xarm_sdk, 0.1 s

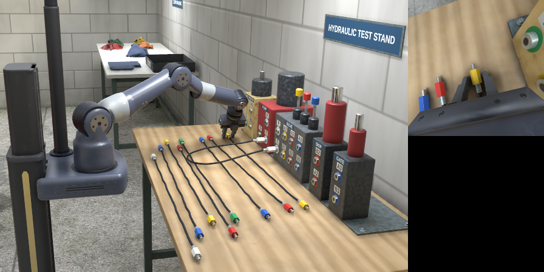R 666 358 17, -2 50 -87, 100 5 1, 33. Base. Camera 47 -1688 694, 23 92 -30, 97 -23 2
arm.set_servo_cartesian([666.2, 357.6, 16.5, 179.6, -30.1, 93.3])
arm.set_gripper_position(257)
base.move(0.0, 0.0, 0.0)

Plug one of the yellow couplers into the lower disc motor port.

arm.set_servo_cartesian([666.1, 357.8, 16.5, 179.7, -30.0, 93.3])
arm.set_gripper_position(2)
base.move(0.1, 0.0, 0.0)
